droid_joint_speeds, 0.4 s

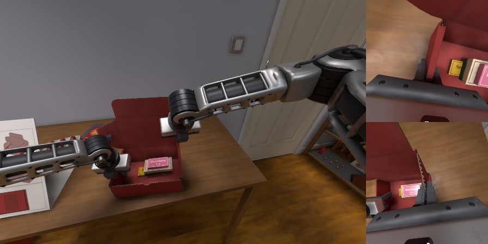R joints 105 31 -108 113 -115 75 89, 490 -97 178, 53 -4 -84, -4 -100 2, 2. L joints 81 34 -104 94 -114 61 60, 508 128 21, 30 -6 -95, -15 -99 1, 11. Torso joints 382. Base. Head -14 34. Camera 123 -22 494, 80 -20 -56, -25 -97 0

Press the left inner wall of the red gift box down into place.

[0.00, 0.00, 0.00, 0.00, 0.01, 0.00, -0.01, 1.00, 0.05, -0.03, -0.07, -0.03, 0.06, -0.04, 0.01, 1.00, -0.002, 0.000, 0.000, 0.000, 0.00, 0.00]
